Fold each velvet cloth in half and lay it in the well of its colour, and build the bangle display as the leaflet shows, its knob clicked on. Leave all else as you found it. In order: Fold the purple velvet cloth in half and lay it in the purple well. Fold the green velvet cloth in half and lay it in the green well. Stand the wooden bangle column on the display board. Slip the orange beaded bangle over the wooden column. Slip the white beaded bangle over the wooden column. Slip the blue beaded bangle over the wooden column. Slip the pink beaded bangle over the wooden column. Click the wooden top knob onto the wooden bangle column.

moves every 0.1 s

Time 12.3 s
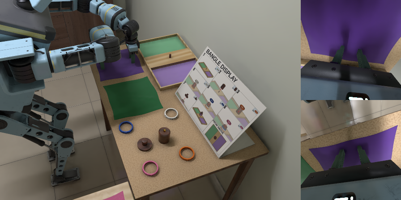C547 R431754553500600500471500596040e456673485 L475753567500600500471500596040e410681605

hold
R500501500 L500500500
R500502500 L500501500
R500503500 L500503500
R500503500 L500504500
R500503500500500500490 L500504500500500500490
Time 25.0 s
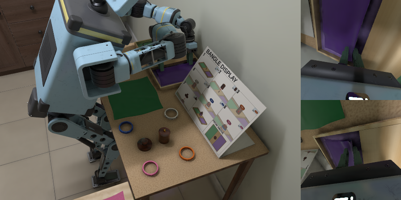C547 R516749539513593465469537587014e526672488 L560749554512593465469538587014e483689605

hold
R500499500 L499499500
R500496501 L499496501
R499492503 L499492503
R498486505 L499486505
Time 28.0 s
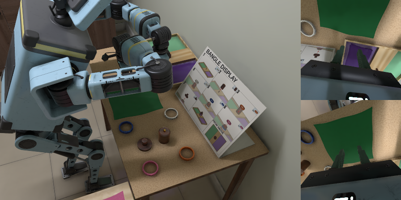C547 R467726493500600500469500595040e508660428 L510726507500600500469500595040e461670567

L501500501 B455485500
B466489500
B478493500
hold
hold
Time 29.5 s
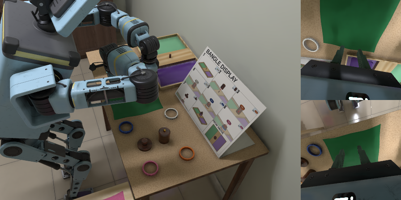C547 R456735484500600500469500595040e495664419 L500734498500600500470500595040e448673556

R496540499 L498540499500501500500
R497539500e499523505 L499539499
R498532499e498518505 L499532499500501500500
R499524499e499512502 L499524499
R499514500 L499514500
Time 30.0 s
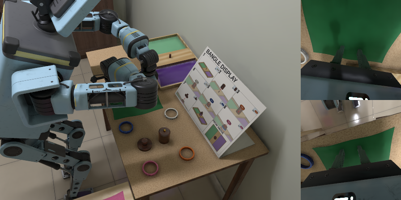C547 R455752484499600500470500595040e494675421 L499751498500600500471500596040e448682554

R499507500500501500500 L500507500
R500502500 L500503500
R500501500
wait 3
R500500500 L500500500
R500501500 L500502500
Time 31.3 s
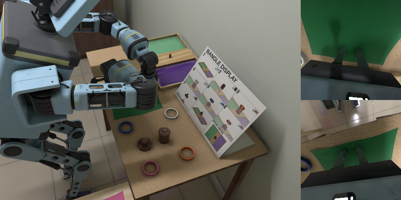C547 R455754484500600500471500596033e494677421 L499753498500600500471500596034e448684554

R501501500 L500503500
R500502500500500500490 L500503500500500500490
R500503500500500500490 L500503500500500500490
hold
hold
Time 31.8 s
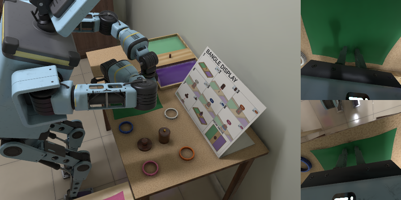C547 R455754484500600500471500596023e494677421 L499753498500600500471500596024e448684554

R500503500500500500493 L500504500500500500492
hold
L500503501
hold
R500502500500500500492 L500503500500500501493
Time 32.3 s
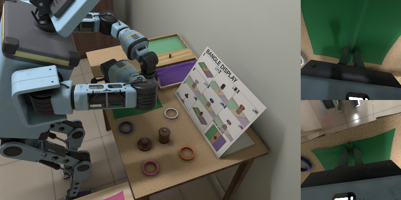C547 R455754484500600500471500596011e494677421 L499753498500600500471500596011e448684554

hold
L500504500
R500503499
R500503499500500500497 L500503500500500500496
hold
R500503500
hold
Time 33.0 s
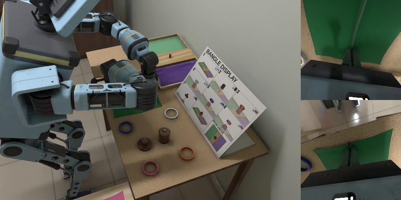C547 R455754484500600500471500596005e494677421 L499753498500600500471500596004e448684554

L500504501500500500495
R500502500
hold
R500503500 L500503501
hold
hold
L500504501
hold
hold
hold
L500503501
hold
R500502500
L500504501
R500503500
hold
L500503501
hold
L500504501
hold
hold
hold
L500503501
hold
L500504501
R500502500
hold
R500503500 L500503501
hold
hold
L500504501
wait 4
L500503501
hold
hold
L500504501
hold
hold
hold
L500503501
hold
R500502500
L500504501
R500503500
hold
L500503501
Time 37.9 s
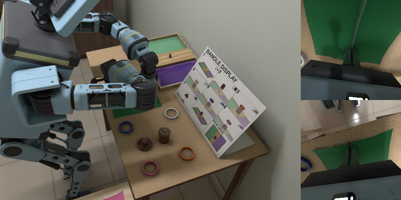C547 R455754484500600500471500596005e494677421 L499753498500600500471500596002e448684554

hold
L500504501
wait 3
R500498500 L500499501
R500492500 L500493501
R500481500500500500495 L500480500
R500470500 L500469500
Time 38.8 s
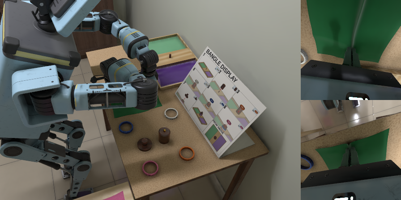C547 R455750484500600500471500596002e494675421 L499750498500600500471500596002e448682555

R500461500 L500462500
R500458501e501473497 L501458501
R500458503e500472499 L501458503
R501461507501500501500e499476499 L501461506501501500500
R502468516503501501500 L503468514503501501500
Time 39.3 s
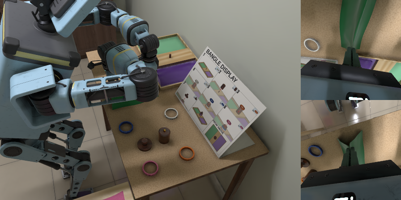C547 R455729486500600501471499596002e495662420 L499728499500600501471499596002e448671557

R505476526505502501500 L505476523506502501500
R506485536508502501500 L507486532508502501500
R507489543510503501500 L508490538509503501500
R507491545510503501500 L508492541510503501500
R508492546510503500500 L508492541510503500500
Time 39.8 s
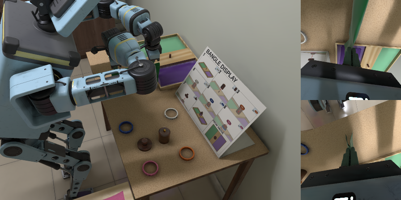C547 R458720505498599515475485596002e493660427 L503719516499599515476485596002e446664561

R508492546510503500500e495501520 L508492541510503500500
R508491546511503501500e494500520 L509492541510503500500
R509491546511503500500 L509492541511503500500
R508492546510503500500 L508492540510503500500
R508492546510503500500 L508491541510502500500
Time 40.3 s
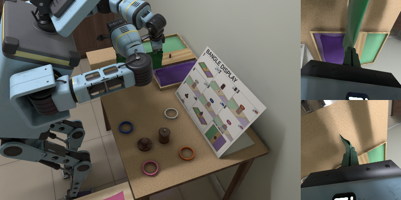C547 R463715529499595532481468593002e490662439 L508715538500595533481468593002e444659565

R508491545511502500500 L509492540510502500500
R508492541510502500500 L508493536509502499500
R507493535508502500500e492502516 L507493531508502499500
R504495525506502499500 L505495522506502500500
R502497515504501499500 L503497513504501500500
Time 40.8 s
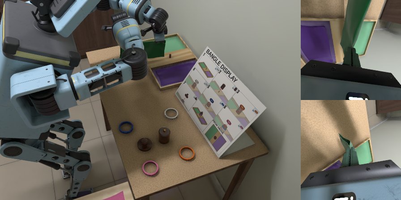C547 R466711549500589546484455588002e485664449 L512711556502589546484455588002e443657567

R501498506 L501498506
R501499502
hold
hold
hold
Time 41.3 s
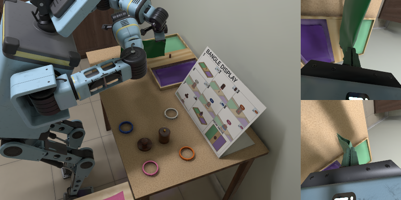C547 R467710551501588547484454587002e485664450 L512711557503588548483453587002e442657567

hold
hold
hold
B504501502
B514503507
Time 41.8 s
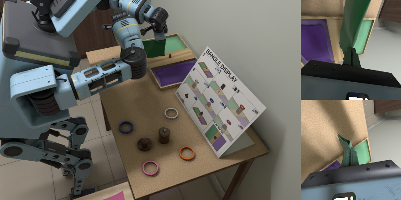C547 R467710551501588547484454587002e485664450 L512710558503588548483453587002e443657568

B527507514
B539510520
B549513525
B556514529
B560516531
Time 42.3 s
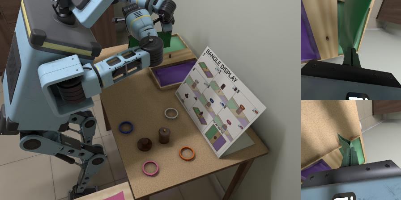C547 R478710571497588547477454586002e504664472 L523711581499588548477453585002e452657586

B561516531
B559515530
B553514528
R499500499501500500500 B544512524
B534509518
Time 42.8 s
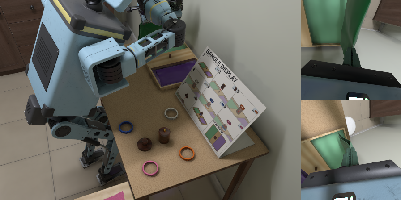C547 R491711600491588546469453583002e527664504 L535711615494588547468454583002e464657611

B522505511
hold
hold
hold
hold
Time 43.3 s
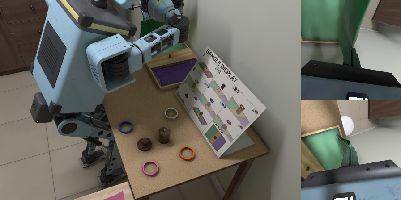C547 R492710604491588547467453582002e531664509 L536710620493588547466453582002e466657616

hold
hold
hold
hold
hold
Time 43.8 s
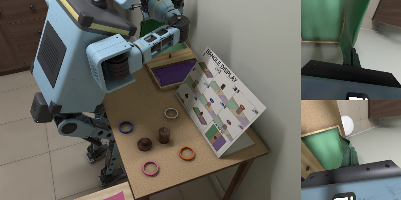C547 R493711605491588547467453582002e531664510 L536711620493588547466453582002e466657616

hold
hold
hold
hold
hold
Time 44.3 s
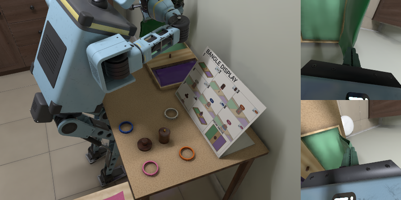C547 R493711605491588547467453582002e531664510 L536711620493588547466453582002e466657616

hold
hold
hold
hold
hold
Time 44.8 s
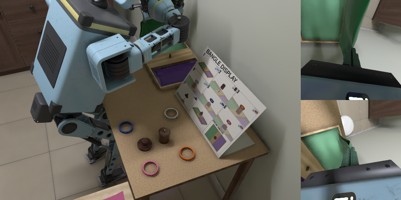C547 R493711605491588547467453582002e531664510 L536711620493588547466453582002e466657616

R500501500 L500501500
R500505501 L500505500
R499510501 L499510501
R499519502 L499519502
R499526503 L498526502
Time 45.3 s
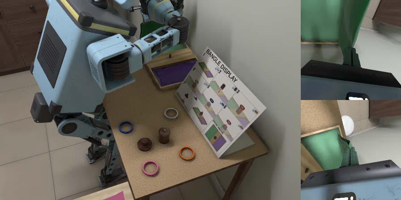C547 R493715605491588547467453582002e531667510 L536715621493588547466453582002e466659616

R499530501 L499530500
R500529498 L500529496
R503526491e505511494 L503526490
R506522485e509508489 L505522484
R507520481e511508486 L507519481
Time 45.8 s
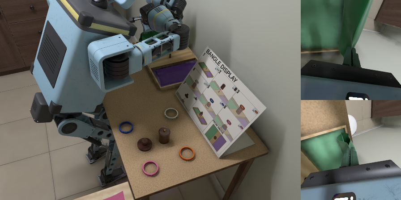C547 R493730603491588547467453582002e533674508 L537730617493588547466453582002e468667614

R507520479 L508519480
R507520479 L508519479
R508519480499499500500 L507519479
R507518480 L507518480
R507517480 L507518481
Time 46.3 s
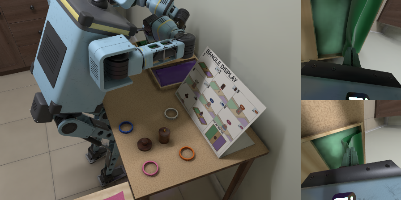C547 R497740592491588546466454582002e539680499 L541740606493588547466453582002e474673606

R507515481e509505483 L507516481
R507515481e508504484 L507514481
R506514482 L507513482
R506513483 L506513483
R505509487 L505510487
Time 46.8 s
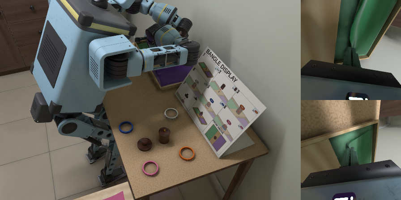C547 R501748582491588546466453582002e543683490 L544748597493588547466453582002e478678597

R503506492 L503506492
R501503496
R500501499 L500500499
L500500500
L500500500500499500500
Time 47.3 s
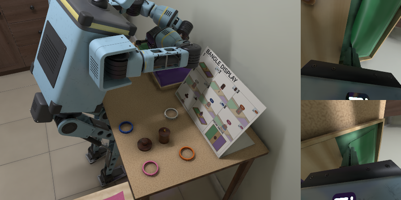C547 R502749579491588546466454582002e543684488 L545749594493588547466453582002e479680594

hold
hold
R500500500501500500515 L500500500500500500514
R500500500501500500512 L500500500500500500512
R500500500500500500500
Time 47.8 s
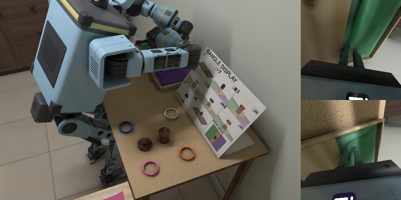C547 R502749579491588547466453582015e544684488 L545749594493588547465454582014e479680594

hold
R500499500 L500499500
R500497498 L500497498
R501493496 L501493496
R502486493 L502486493
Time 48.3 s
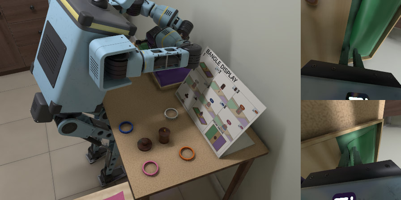C547 R502748579491588547466453582014e544683487 L545748594493588547465453581014e479679594

R502479491498500500500e505483495 L502479491499500500500
R502472491495501499500e504474500 L501472491495501499500
R502468490491501498526 L500468493491500498540
R504468484489501498500 L496470495489497498540
R507471475490501498500 L490477495490493499540
